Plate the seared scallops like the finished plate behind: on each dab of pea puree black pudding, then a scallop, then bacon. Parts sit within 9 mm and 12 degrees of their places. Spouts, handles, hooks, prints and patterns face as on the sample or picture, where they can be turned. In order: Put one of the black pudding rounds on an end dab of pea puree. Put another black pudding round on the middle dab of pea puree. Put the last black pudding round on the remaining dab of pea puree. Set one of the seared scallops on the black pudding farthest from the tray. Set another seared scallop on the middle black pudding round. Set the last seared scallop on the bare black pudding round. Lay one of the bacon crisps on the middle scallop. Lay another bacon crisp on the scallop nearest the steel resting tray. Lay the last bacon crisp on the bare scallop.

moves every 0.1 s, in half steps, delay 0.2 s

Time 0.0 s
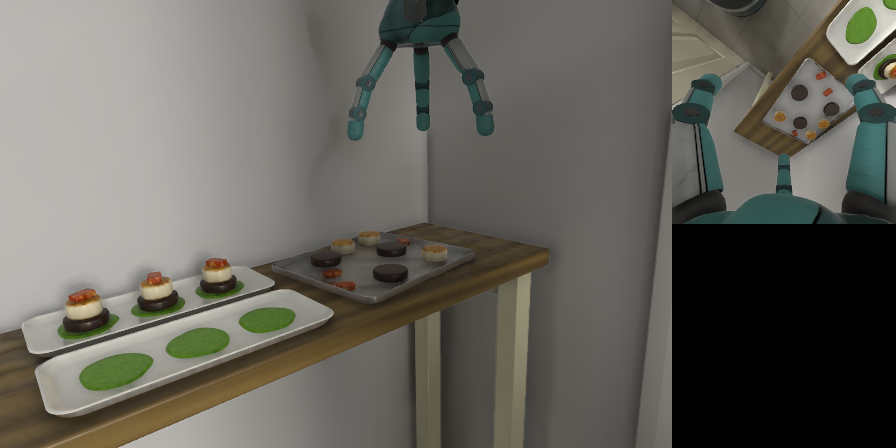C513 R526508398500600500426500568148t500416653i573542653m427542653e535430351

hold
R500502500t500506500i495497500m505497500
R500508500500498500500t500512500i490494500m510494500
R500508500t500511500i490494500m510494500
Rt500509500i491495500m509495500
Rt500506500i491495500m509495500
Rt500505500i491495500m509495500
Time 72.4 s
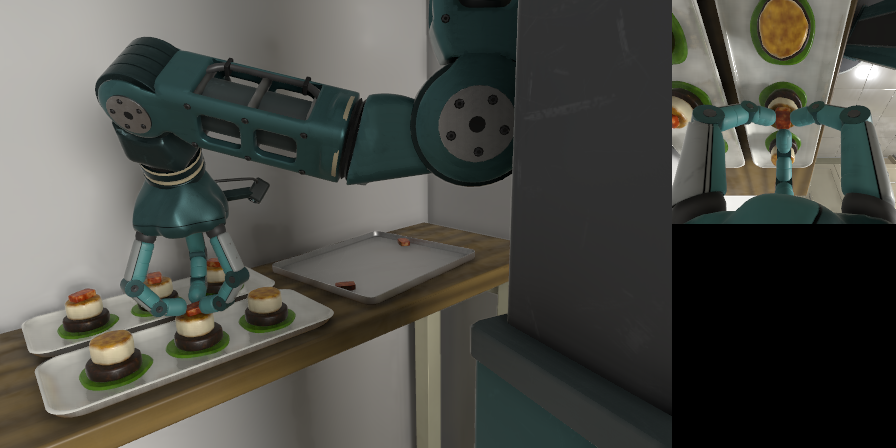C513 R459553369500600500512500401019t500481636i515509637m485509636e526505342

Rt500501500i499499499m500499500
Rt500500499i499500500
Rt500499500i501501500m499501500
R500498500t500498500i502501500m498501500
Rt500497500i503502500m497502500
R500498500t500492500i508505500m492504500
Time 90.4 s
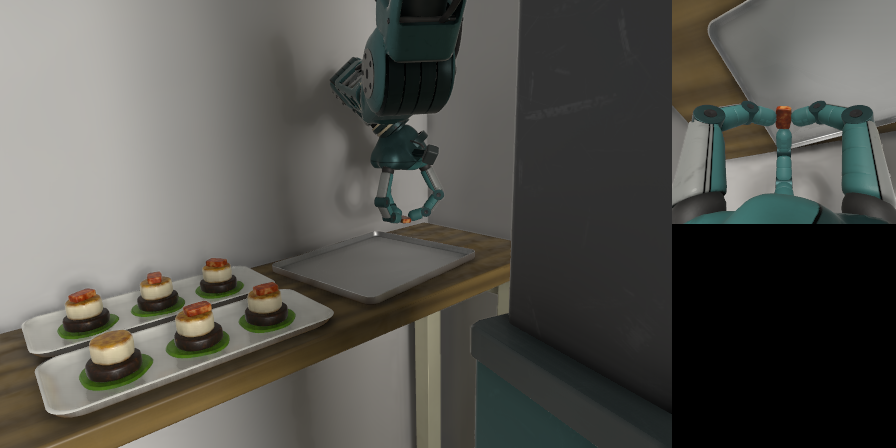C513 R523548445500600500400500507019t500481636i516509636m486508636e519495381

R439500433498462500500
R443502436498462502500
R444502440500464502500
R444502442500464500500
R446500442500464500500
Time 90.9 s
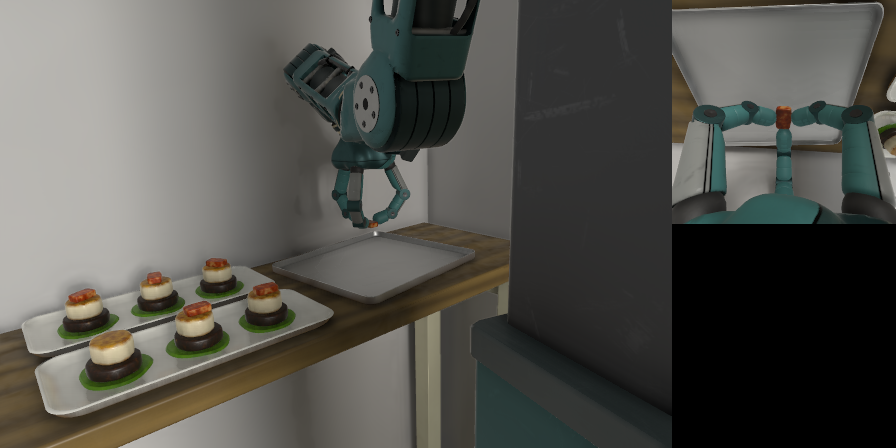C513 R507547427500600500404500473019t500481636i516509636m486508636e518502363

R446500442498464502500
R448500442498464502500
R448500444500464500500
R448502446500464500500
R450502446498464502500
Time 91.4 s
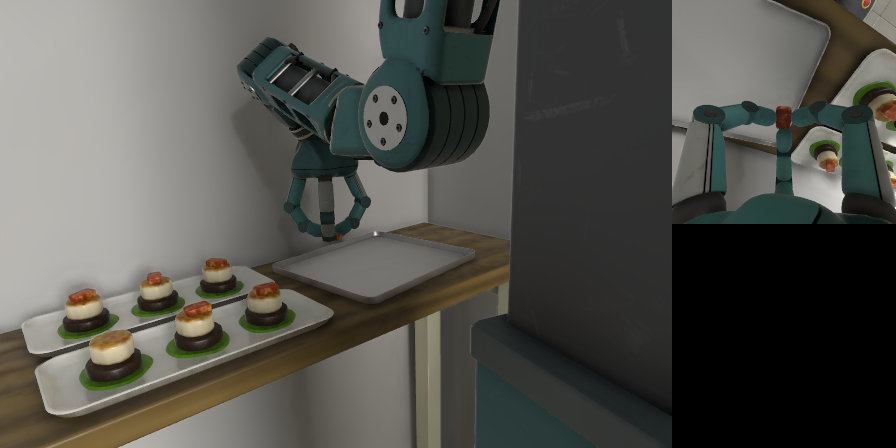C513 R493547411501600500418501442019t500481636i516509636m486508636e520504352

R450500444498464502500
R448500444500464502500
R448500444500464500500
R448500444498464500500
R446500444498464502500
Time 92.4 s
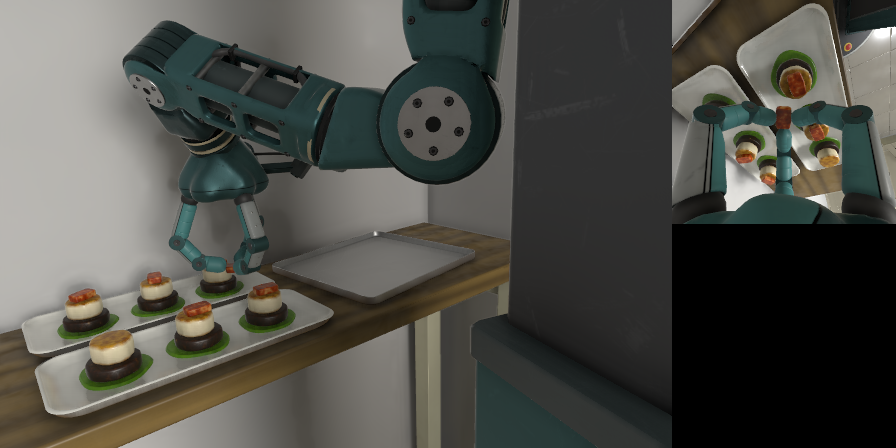C513 R464548381501600500473500404019t500481636i516509636m486508636e520505344

R439500433500464502500
R437500431498464500500
R439500433498468500500
R442500440498472502500
R457500455498480502500
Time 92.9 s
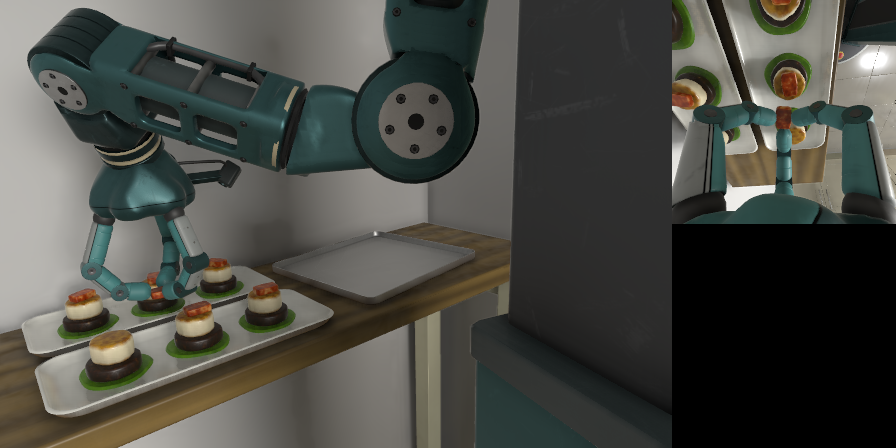C513 R448548363501600500506500400019t500481636i516509636m486508636e513504342

R472498470500486500500
R487498485
R496500496
R500500500498500502500
hold
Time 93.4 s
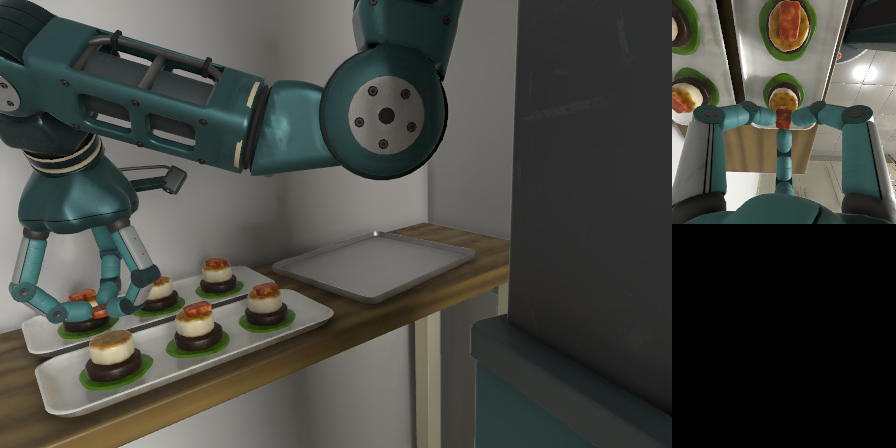C513 R441547355501600501517500401019t500481636i516509636m486508636e508503341

hold
hold
R502508502500502500500
R502516502500504500500
R502522502500504500500
R500522500
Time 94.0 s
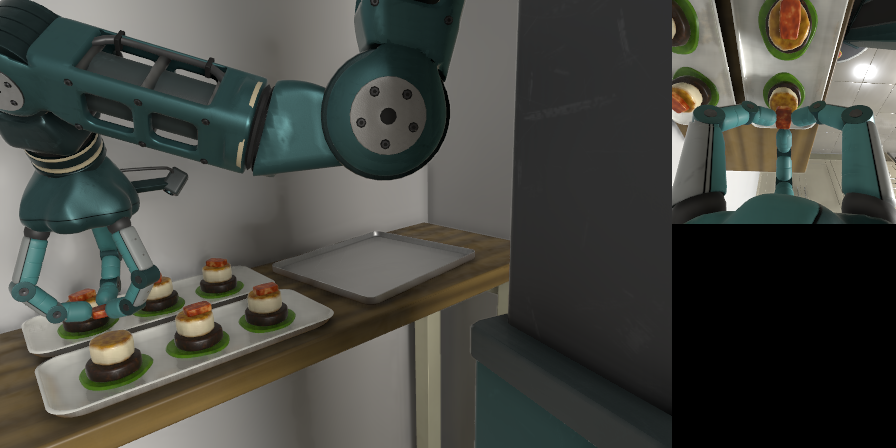C513 R441549356500600500516500401019t500481636i516509636m486508636e509503341

R500518500
R500512500
R500508500
hold
hold
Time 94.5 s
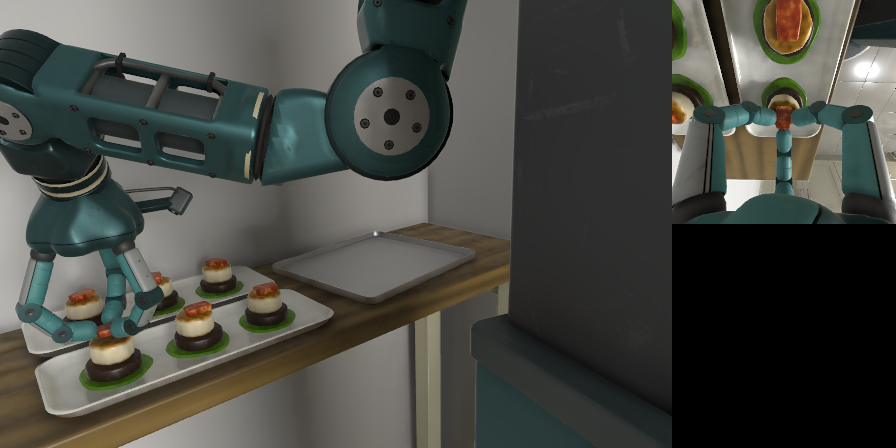C513 R441553356500600500515500401019t500481636i516509636m486508636e509503341

hold
Ri499499499
R500498500t500501500i499500500
Rt500499500i501501500m499501500
Rt500498500i502501500m498501500
Rt500497500i503502500m497502500
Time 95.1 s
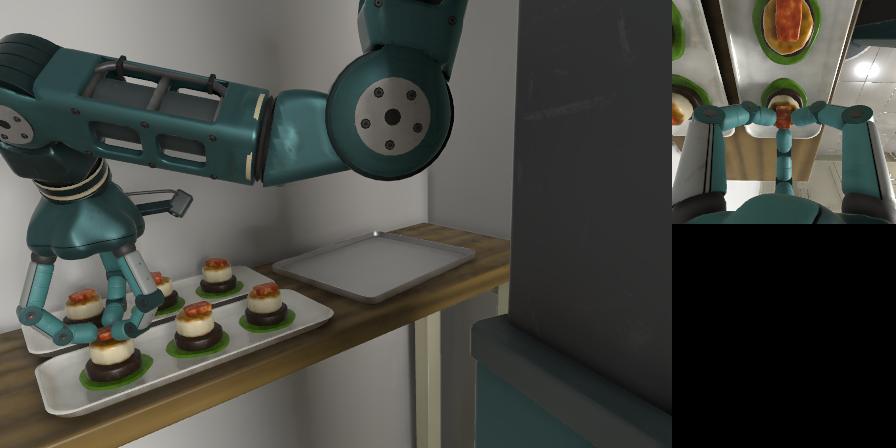C513 R441553356500600500515500401019t500481636i516509636m486508635e509503341

R500498500t500494500i505503500m493504500
R500488500t500489501i510506500m489506501
R500476500t500487505i513508507m486508507
R502456498500496500500t500489507i511507508m488507509
R509440491500492500500
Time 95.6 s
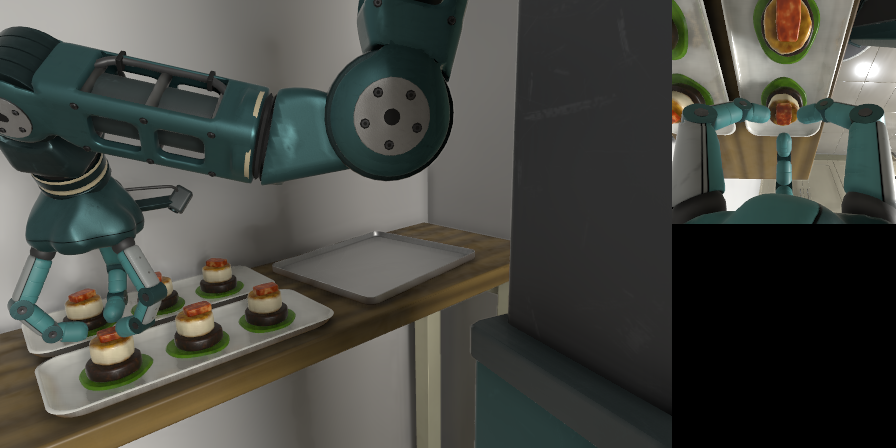C513 R441551356500600500515500401043t500469638i526515638m475514638e509503341

R525440466500484500500m496502503
R542452443500480498500
R551472434500480498500
R549492435500482500500
R538500453500486500500
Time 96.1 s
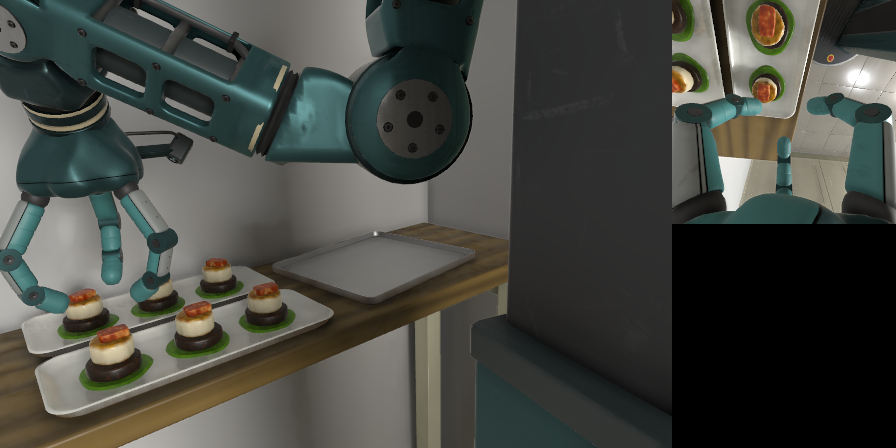C513 R449538345500600500529500404058t500463644i533519644m467519645e514504339

R522500470t500499501
R511502485498496498500
R502502494
hold
hold
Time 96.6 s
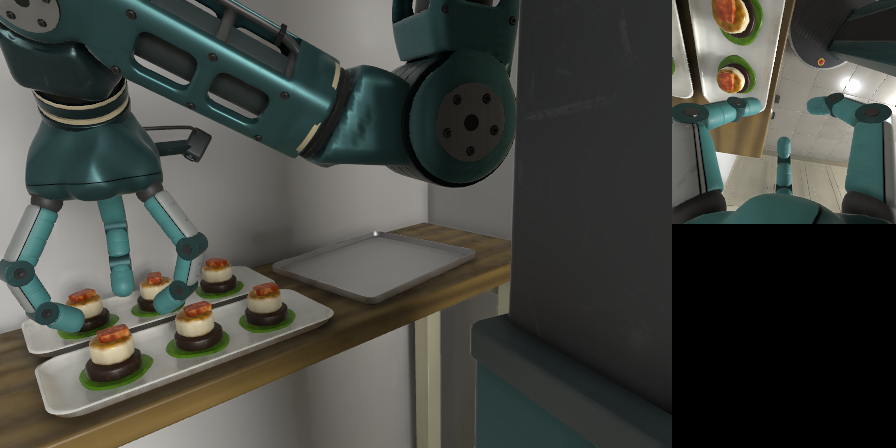C513 R455538338500600500536500407059t500462645i533519644m467519645e519505339

hold
hold
hold
hold
hold
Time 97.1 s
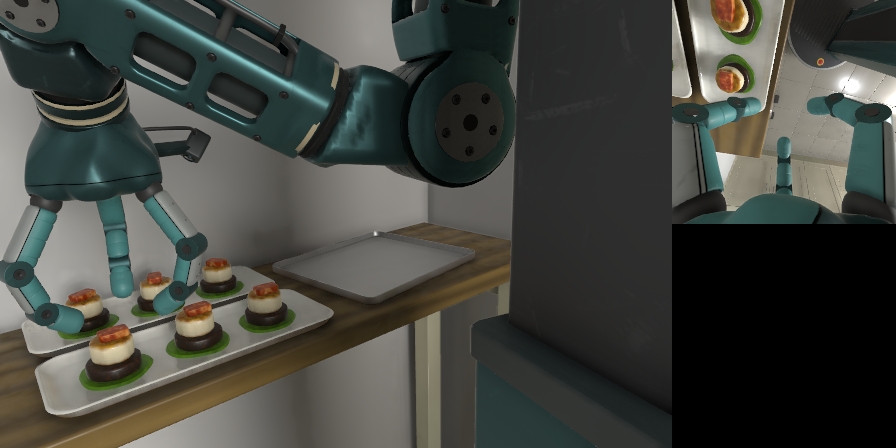C513 R455538338500600500536500407059t500462645i533519644m467519645e519505339

hold
hold
hold
hold
hold
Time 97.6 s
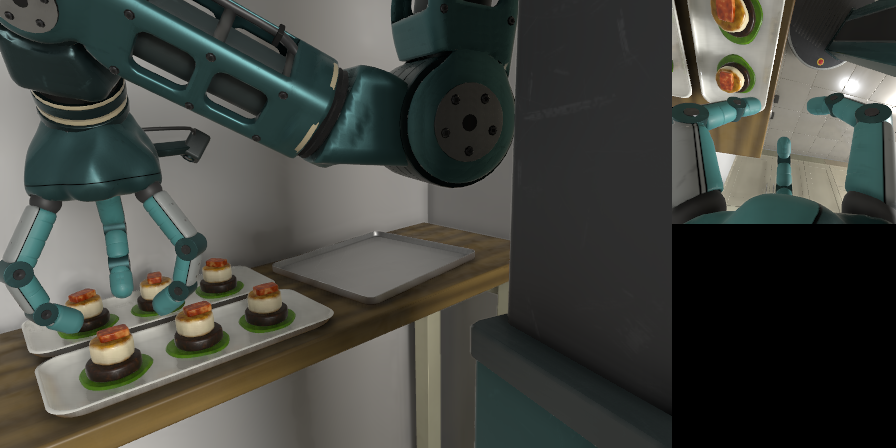C513 R455538338500600500536500407059t500462645i533519644m467519645e519505339

done
